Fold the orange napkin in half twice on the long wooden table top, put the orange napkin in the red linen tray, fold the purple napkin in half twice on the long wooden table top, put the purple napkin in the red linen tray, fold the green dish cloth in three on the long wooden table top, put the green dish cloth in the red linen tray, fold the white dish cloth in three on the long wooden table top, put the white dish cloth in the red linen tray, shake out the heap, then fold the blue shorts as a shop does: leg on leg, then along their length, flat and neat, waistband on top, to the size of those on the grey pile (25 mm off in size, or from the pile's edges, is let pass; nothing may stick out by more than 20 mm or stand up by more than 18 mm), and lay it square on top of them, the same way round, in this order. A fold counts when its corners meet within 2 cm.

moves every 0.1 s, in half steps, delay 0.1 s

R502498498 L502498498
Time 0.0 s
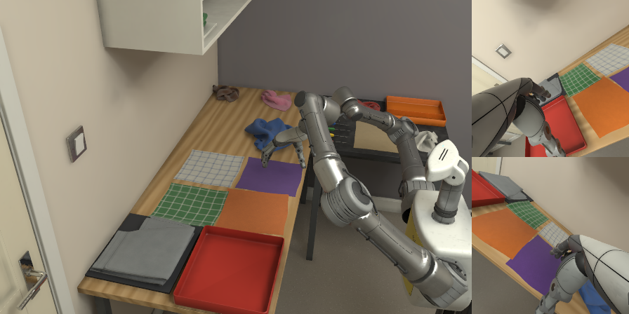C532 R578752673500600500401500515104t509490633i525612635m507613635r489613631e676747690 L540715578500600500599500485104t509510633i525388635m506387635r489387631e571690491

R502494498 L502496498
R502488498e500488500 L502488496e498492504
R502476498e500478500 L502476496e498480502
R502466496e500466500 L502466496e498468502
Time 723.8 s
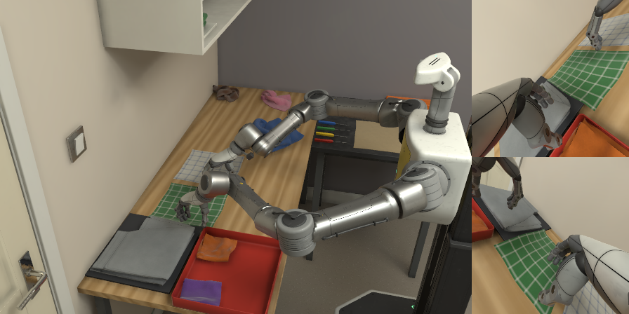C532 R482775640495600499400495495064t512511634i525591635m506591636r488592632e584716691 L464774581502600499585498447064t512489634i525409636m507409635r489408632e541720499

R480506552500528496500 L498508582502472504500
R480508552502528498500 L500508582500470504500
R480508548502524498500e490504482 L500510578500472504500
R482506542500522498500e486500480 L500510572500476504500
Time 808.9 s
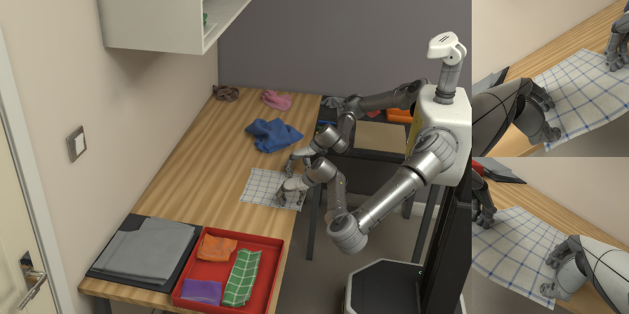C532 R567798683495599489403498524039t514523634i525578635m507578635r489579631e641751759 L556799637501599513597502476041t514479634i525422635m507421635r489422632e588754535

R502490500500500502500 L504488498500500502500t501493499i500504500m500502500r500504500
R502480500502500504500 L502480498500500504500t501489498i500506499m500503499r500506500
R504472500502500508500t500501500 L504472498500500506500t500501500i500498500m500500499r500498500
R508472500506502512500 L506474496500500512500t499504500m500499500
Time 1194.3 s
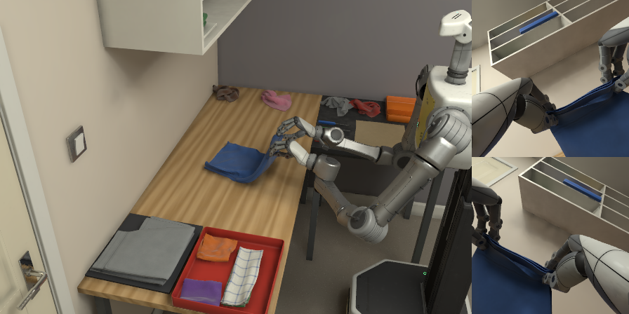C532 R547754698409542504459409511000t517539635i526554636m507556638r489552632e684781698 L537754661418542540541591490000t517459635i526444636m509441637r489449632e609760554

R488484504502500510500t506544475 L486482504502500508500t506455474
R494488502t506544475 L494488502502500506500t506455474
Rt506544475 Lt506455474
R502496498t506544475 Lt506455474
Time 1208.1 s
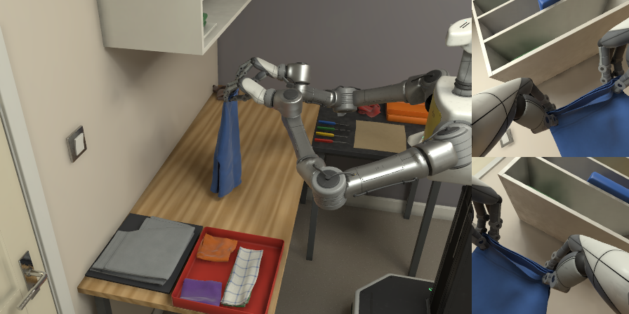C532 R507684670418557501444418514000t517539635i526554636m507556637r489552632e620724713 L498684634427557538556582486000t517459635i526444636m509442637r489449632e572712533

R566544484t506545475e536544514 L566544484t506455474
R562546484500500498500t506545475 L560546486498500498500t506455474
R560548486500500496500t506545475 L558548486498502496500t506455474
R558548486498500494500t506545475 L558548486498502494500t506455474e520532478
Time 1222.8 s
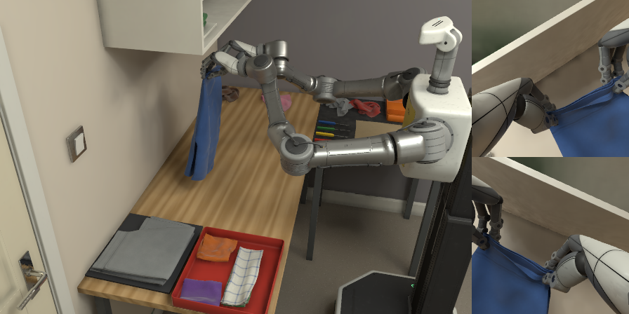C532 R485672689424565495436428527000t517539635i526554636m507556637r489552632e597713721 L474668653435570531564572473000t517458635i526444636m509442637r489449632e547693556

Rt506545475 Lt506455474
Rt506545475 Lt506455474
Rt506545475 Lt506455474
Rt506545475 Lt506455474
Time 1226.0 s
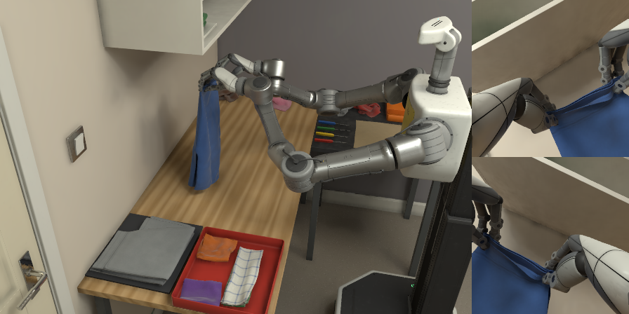C532 R484686688417556498446419523000t517539635i526554636m507556638r489552632e603730717 L474683652428559535554581477000t517458635i526444636m509442637r489449632e551711552

R560544474t506545475e536546504 L562544472t506455474e516544466
R558544476t506545475 L558546476t506455474e518544470
R558548478500500498500t506545475 L556548478498500498500t506455474e520542470
R556548478t506545475 L556548476t506455474e520540470
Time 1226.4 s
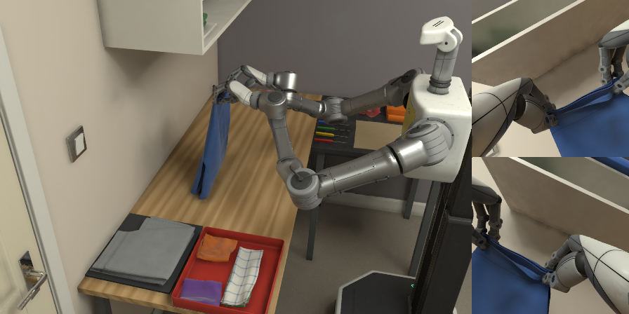C532 R496696683417556498446419523000t517539635i526554636m507556638r489552632e612740718 L486693647427559535554581477000t517458635i526444636m509442637r489449632e555721544

R556548476500500496500t506545475 L556550474498500496500t506455474e522540472
R554550476498500496500t506545475 L556552476t506455474e524540472
R554550478t506545475 L556552476498500496500t506455474e524538474
R554550478498500498500t506545475 L554552476t506455474e526540474
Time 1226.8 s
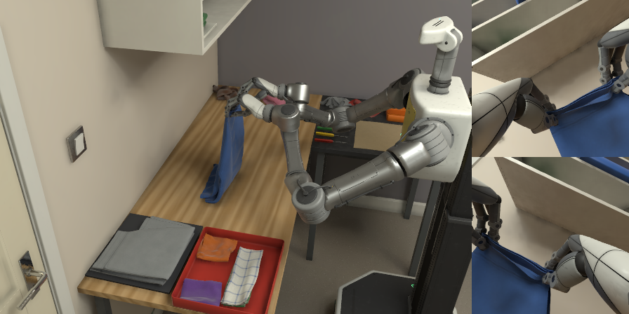C532 R508707678418557498444420524000t517539635i526554636m507556638r489552632e620749717 L498704642429561535556579476000t517458635i526444636m509442637r489449632e560729538

R552550478500500496500t506545475 L552552478498500496500t506455474e528538476
R552552478500500494500t506545475 L552552478498500494500t506455474e528534476
R552552478498500494500t506545475 L552552478498500494500t506455474e528534476
R552552478498500494500t506545475 L552554478498498494500t506455474e530536478
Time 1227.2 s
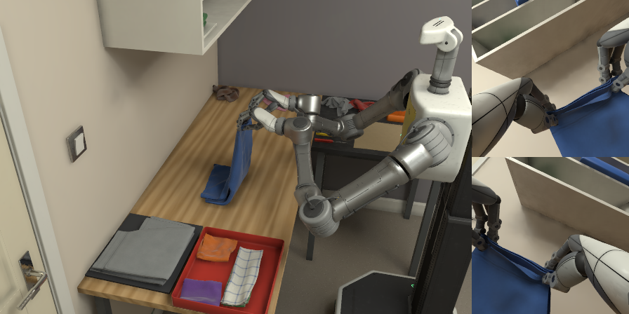C532 R518718673420560498442423525000t517539635i526554636m507556638r489552632e630758714 L509716637431563534558577475000t517458635i526444636m509442637r489449632e566738532

R550552480498500494500t506545475 L550554478498500494500t506455474
R550554480498498494500t506545475 L550554480498500494500t506455474
R548554480498498494500t506545475 L550554480498500494500t506455474
R548554482500500494500t506545475e550526490 L550556480498500494500t506455474e534530476
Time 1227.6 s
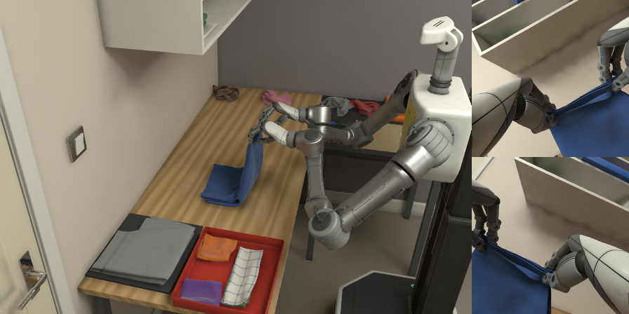C532 R529730669422563496438425526000t517539635i526554636m507556638r489552632e641765711 L519728632433567533562575475000t517458635i526444636m509442637r489449632e574746528

R548556480500500494500t506545475e550524490 L548556480496500494500t506455474
R548556480498500494500t506545475e552524488 L546556480496500492500t506455474
R546556480496498490500t506545475 L544558480498498488500t506455474
R544556482496498486500t506545475 L546558480498498486500t506455474
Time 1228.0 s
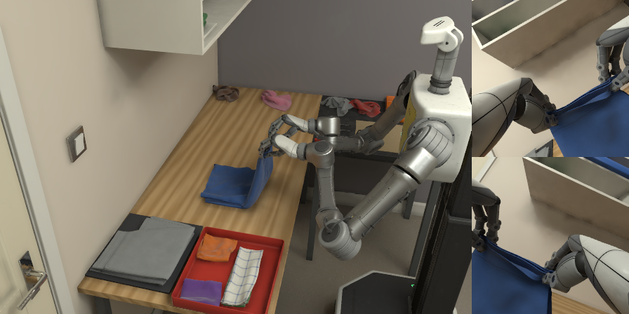C532 R539743664426567495435429526000t517539635i526554636m507556638r489552632e652770709 L529740628437571532566570474000t517458635i526444636m509442637r489449632e582752523

R544558484498498484500t506545475 L546558482496498486500t506455474
R542558484498498484500t506545475e540510498 L542558482496496484500t506455474e532520486
R542558484498496484500t506545475e538506500 L542558482496496484500t506455474e530518486
R542558484496496484500t506545475e538506500 L542560482496498484500t506455474e532518486
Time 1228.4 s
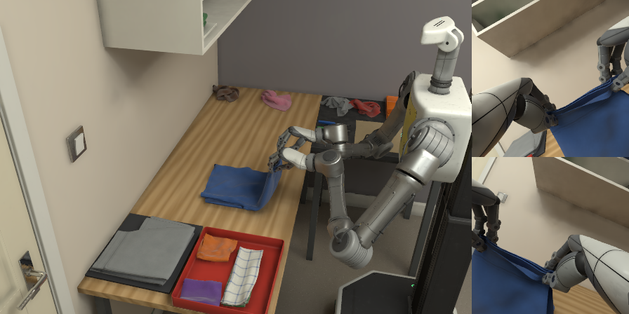C532 R548756661434575492427437526000t517539635i526554636m507556637r489552632e661773707 L538754624445578529574562474000t517459635i526444636m509442637r489449632e590757519

R540558484498496480500t506545475e528506500 L540560482498498480500t506455474e534520486
R538558484498496476500t506545475e518502500 L538560484498496476500t506455474e532518488
R534552484500496476500t506545475e510500502 L536556484498496476500t506455474e528514492
R530546486500496476500t506545475e504498502 L532550486500496478500t506455474e526512490
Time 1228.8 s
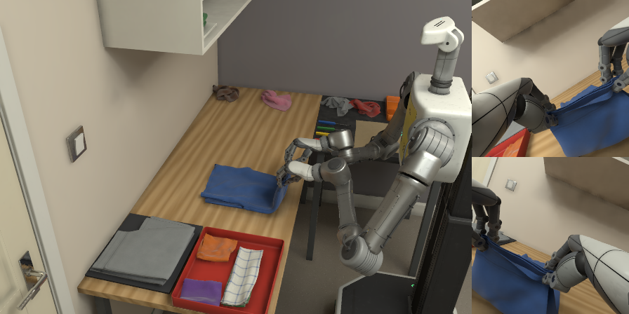C532 R556768657446584490417450525000t517539635i526554636m507555637r489552632e667774707 L547767621457586526583549475000t517459635i526444636m509442637r489449632e597761517

R524536490500498480500t506545475e500500502 L524540490500498482500t506455474
R518526494500498486500t506545475 L518528492500498488500t506455474
R512514496500498492500t506545475i492474486 L510514494t506455474
Rt506545475 L504504498500500496500t506455474
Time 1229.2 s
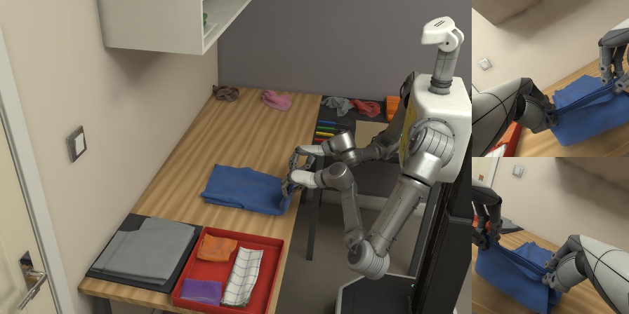C532 R560775655456589488412459524000t517539635i526554636m507555637r489552632e668774707 L551774619465590526588542476000t517459635i526444636m509442637r489449632e601763515

Rt506545475 L502498500t506455474
Rt506545475 Lt506455474
Rt506545475 Lt506455474
Rt506545475 Lt506455474
Rt506545475 Lt506455474 B497500500
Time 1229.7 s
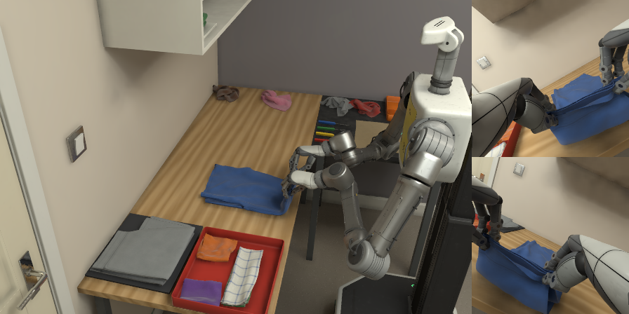C532 R560775655456589488412459524000t517539635i526554636m507555637r489552632e668774707 L551774619466590526588540476000t517459635i526444636m509442637r489449632e601763515

Rt506545475 Lt506455474 B487500500
Rt506545475 Lt506455474 B472501500
Rt506545475 Lt506455474 B458501500
Rt506545475 L510494496500500502500t506455474 B448502501
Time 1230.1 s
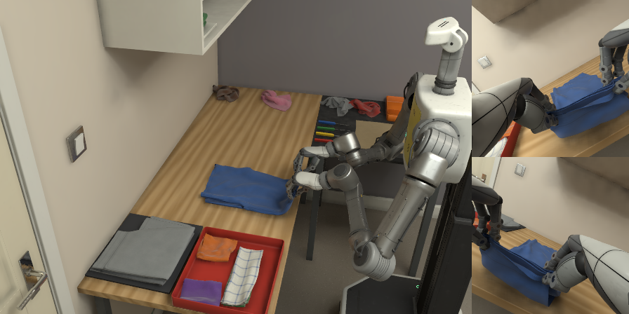C532 R570775652456589488412460524000t517539635i526554636m507555637r489552632e678774704 L560774616466590526588540476000t517459635i526444636m509442637r489449632e611763512

R506496500t506545475 L506496498t506455474 B442502501
Rt506545475 Lt506455474 B442502500
Rt506545475 Lt506455474 B448501500
Rt506545475 Lt506455474 B458501500
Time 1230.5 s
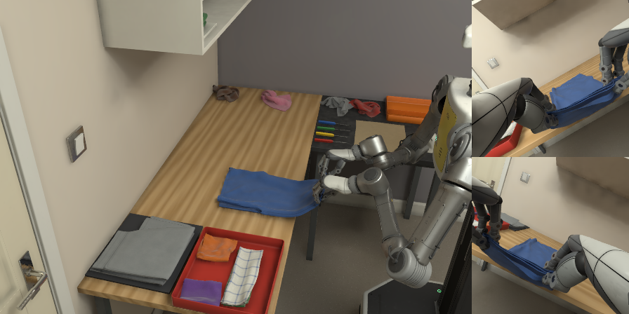C532 R594775645456589489412459524000t517539635i526554636m507555637r489552632e700774698 L584774609465590526588541476000t517459635i526444636m509442637r489449632e634763506

Rt506545475 Lt506455474 B471501500
Rt506545475 Lt506455474 B486500500
Rt506545475 Lt506455474
Rt506545475 Lt506455474
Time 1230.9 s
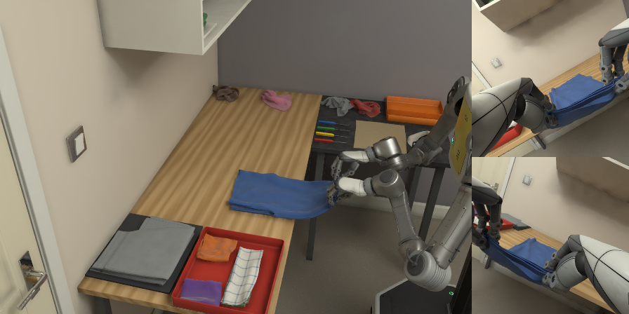C532 R601775643456589488412459524000t517539635i526554636m507555637r489552632e708774696 L591774607465590526588541476000t517459635i526444636m509442637r489449632e641763504

Rt506545475 Lt506455474
Rt506545475 Lt506455474
Rt506545475 Lt506455474
Rt506545475 Lt506455474
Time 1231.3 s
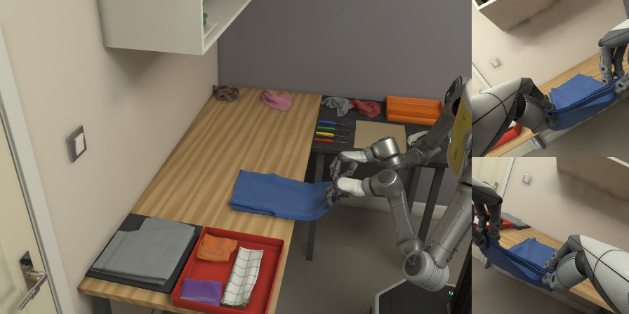C532 R601775644456589488412459524000t517539635i526554636m507555637r489552632e708774696 L591774607465590526588541476000t517459635i526444636m509442637r489449632e641763504

Rt506545475 Lt506455474
Rt506545475 Lt506455474
Rt506545475 Lt506455474
Rt506545475 Lt506455474
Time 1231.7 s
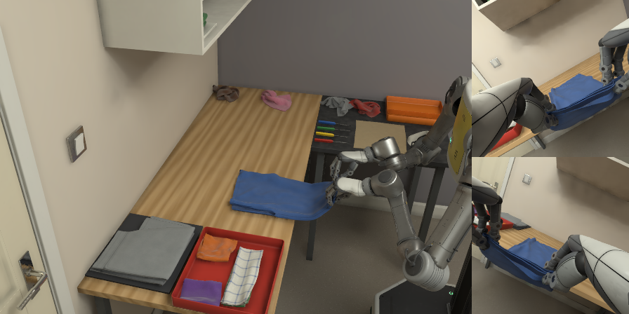C532 R600775644456589488412459524000t517539635i526554636m507555637r489552632e708774696 L591774607465590526588541476000t517459635i526444636m509442637r489449632e641763504

R500494504t506545475 L502494502t506455474
R496486510500498498500t506545475 L498488510500498498500t506455474
R488476520500496496500t506545475 L492476520500496494500t506455474
R482466528502494492500t506545475 L488466528500494492500t506455474
R476458532502492490500t506545475 L484458530500492492500t506455474
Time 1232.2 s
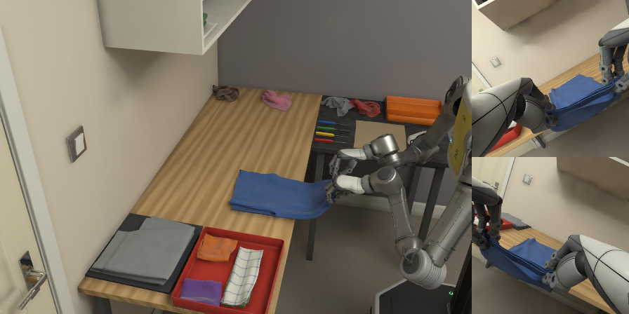C532 R598772646458590488411461522000t517539635i526554636m507555637r489552632e703771700 L590771610467591525590538478000t517459635i526444636m509442637r489449632e637763510

R470448532502492490500t506545475 L480454530500490490500t506455474
R464446528500492490500t506545475e428456542 L476450524500490488500t506455474e452486558
R460446518500492488500t506545475 L470448516500492488500t506455474
R456446510500494486500t506545475 L466450508500494486500t506455474
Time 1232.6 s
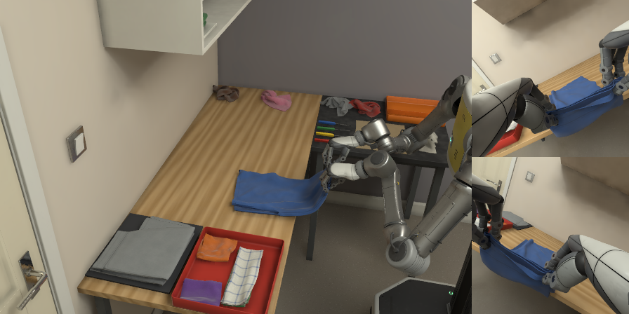C532 R592762653466593486407468516000t517539635i526554636m507555637r489552632e689763709 L585761616473593523594531484000t517459635i526444636m509442637r489449632e628761522

R454446508500494484500t506545475 L462450504498494484500t506455474
R452450506498494482500t506545475 L462452502498496484500t506455474
R454454504498496484500t506545475 L462454502498496486500t506455474
R460460502498496488500t506545475 L466460502498496488500t506455474
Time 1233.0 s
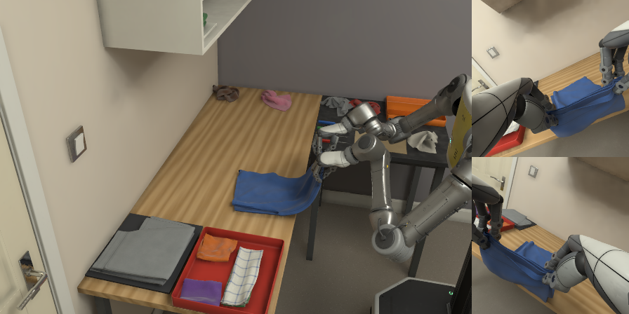C532 R582752655478596483403480513000t517539635i526554636m507555637r489552632e672753711 L577752617483596522597520487000t517459635i526444636m509442637r489449632e620756530

R470470502500496492500t506545475 L474470500498496492500t506455474e470474518
R482480502500498494500t506545475 L486480500500498496500t506455474
R494488500t506545475 L494490498t507455474
Rt506545475 Lt507455474
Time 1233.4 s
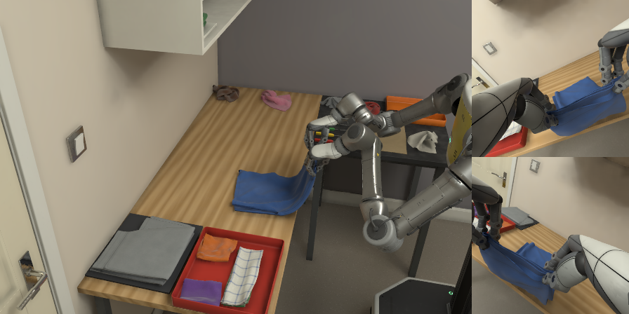C532 R576747655484597482402486511000t517539635i526554636m507555637r489552632e665749711 L572747618488597521598514489000t517459635i526444636m509442637r489449632e616752533

Rt506545475 Lt507455474
Rt506545475 Lt507455474
Rt506545475 L502498498t507455474
Rt506545475 Lt507455474
Rt506545475 Lt507455474
Rt506545475 Lt507455474
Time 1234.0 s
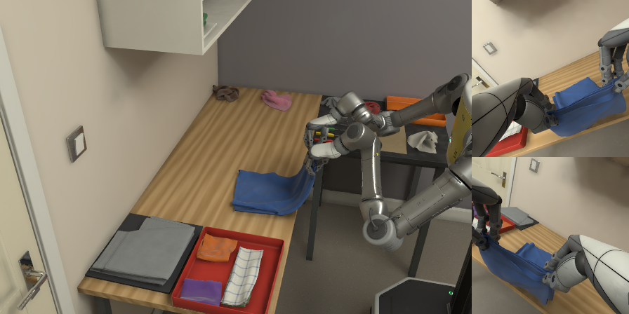C532 R576747655484597482402486511000t517539635i526554636m507555637r489552632e665749711 L572747618488597521598514489000t517459635i526444636m509442637r489449632e616752533

Rt506545475 Lt507455474
Rt506545475 Lt507455474 B504501500
Rt506545475 Lt507455474 B513502500
Rt506545475 Lt507455474 B523503500
Rt506545475 Lt507455474 B532504500
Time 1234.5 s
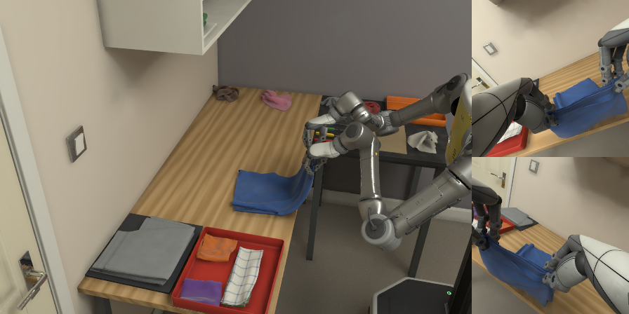C532 R572746655484597483402486511000t517539635i526554636m507555637r489552632e660749711 L568746618488597521598515489000t517459635i526444636m509442637r489449632e611752533

Rt506545475 Lt507455474 B539506500
Rt506545475 Lt506455474 B545507500
Rt506545475 Lt506455474 B550507500
Rt506545475 Lt506455474 B553507500
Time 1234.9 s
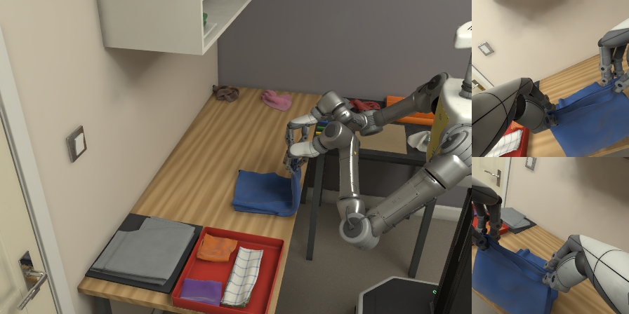C532 R552747657484597482402486511000t517539635i526554636m507555637r489552632e642749713 L548747620488597521598514489000t517459635i526444636m509442637r489449632e592752535

Rt506545475 Lt507455474 B553507500
Rt506545475 Lt506455474 B551507500
Rt506545475 Lt506455474 B547507500
Rt506545475 L506494498500500500500t506455474 B542506500
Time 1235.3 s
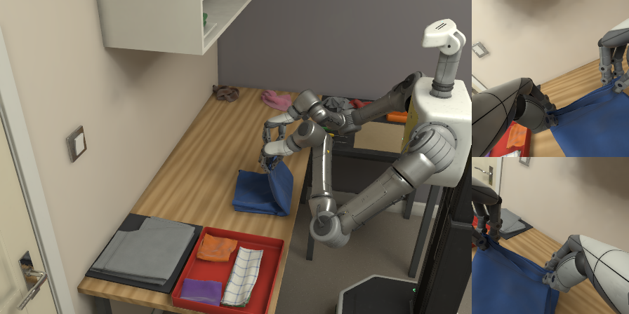C532 R530747660484597482402486511000t517539635i526554636m507555637r489552632e620749716 L526747623488597521598514489000t517459635i526444636m509442637r489449632e570752538

Rt506545475 Lt506455474 B535505501
Rt506545475 Lt507455474 B527504501
Rt506545475 Lt507455474 B517503500
Rt506545475 Lt506455474
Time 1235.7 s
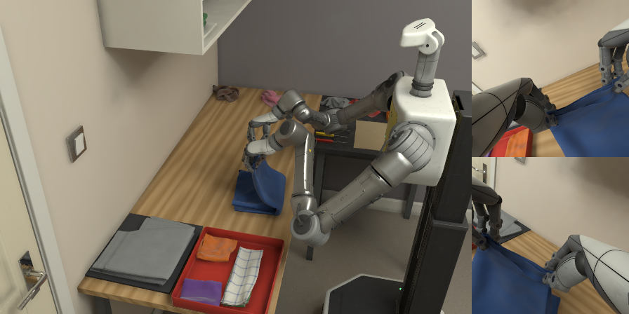C532 R518747661484597482402486511000t517539635i526554636m507555637r489552632e608749717 L514747624488597520598514489000t517459635i526444636m509442637r489449632e558752539

Rt506545475 L506496498t506455474
Rt506545475 Lt507455474
Rt506545475 Lt507455474
Rt506545475 Lt506455474
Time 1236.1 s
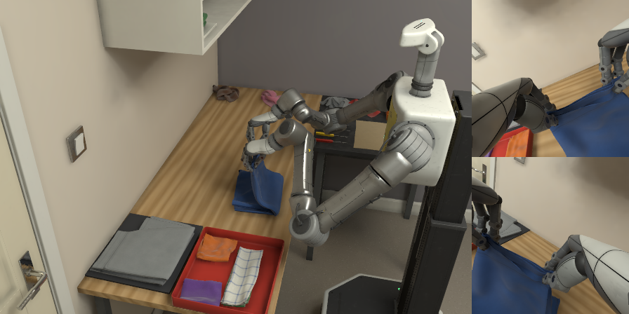C532 R519746661484597482402486511000t517539635i526554636m507555637r489552632e608749717 L515746624488597520598514489000t517459635i526444636m509442637r489449632e558752539

Rt506545475 Lt506455474
Rt506545475 Lt506455474
Rt506545475 Lt506455474
Rt506545475 Lt506455474
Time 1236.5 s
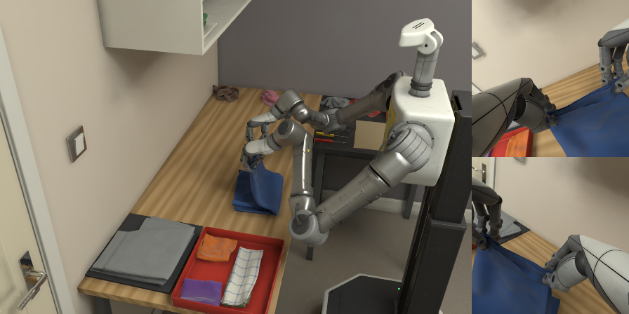C532 R518747661484597482402486511000t517539635i526554636m507555637r489552632e608749717 L514747624488597520598514489000t517459635i526444636m509442637r489449632e558752539

Rt506545475 Lt506455474
Rt506545475 Lt506455474
Rt506545475 Lt506455474
Rt506545475 Lt506455474
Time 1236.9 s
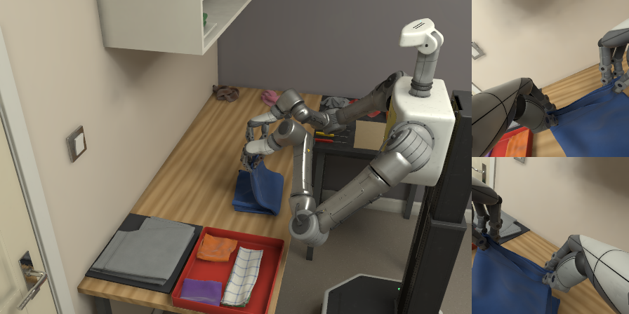C532 R518747661484597482402486511000t517539635i526554636m507555637r489552632e608749717 L514747624488597520598514489000t517459635i526444636m509442637r489449632e558752539

Rt506545475 Lt506455474
Rt506545475 Lt506455474
Rt506545475 Lt506455474
Rt506545475 Lt506455474
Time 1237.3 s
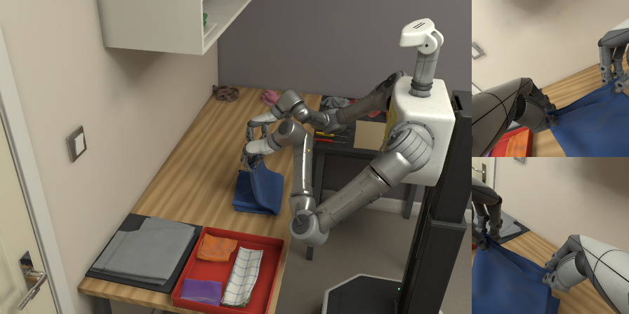C532 R518747661484597482402486511000t517539635i526554636m507555637r489552632e608749717 L514747624488597520598514489000t517459635i526444636m509442637r489449632e558752539

R498500500500500498500t506545475 L498500500500500498500t506455474
R492504500500500494500t506545475 L492504500500500494500t506455474
R482512502500500490500t506545475 L482512500500500490500t506455474
R474518502498500484500t506545475 L472520502498500484500t506455474
